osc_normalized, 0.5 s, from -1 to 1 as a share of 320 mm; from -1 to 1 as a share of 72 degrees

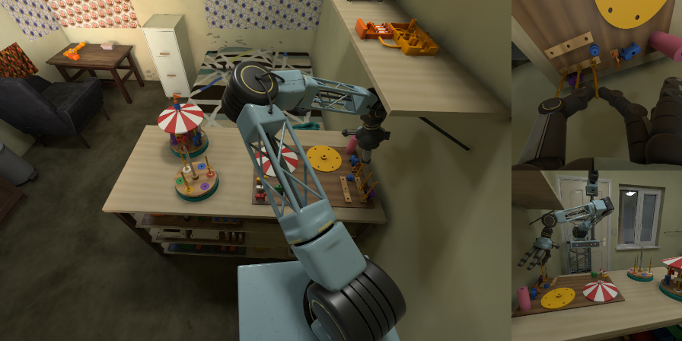R 596 -328 187, -5 -28 -96, 88 -47 9, 3, tips 0 -15 175, 30 116 164, 0 11 178, -30 116 164. Camera 15 197 899, 61 -5 -79, -8 -100 0

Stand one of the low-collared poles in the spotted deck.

[0.011, 0.397, 0.105, 0.000, 0.000, 0.000, 1.00, 0.000, 0.000, 0.000, 0.000, -0.020, 0.013, 0.000, 0.000, 0.000, 0.000, -0.035, 0.021]
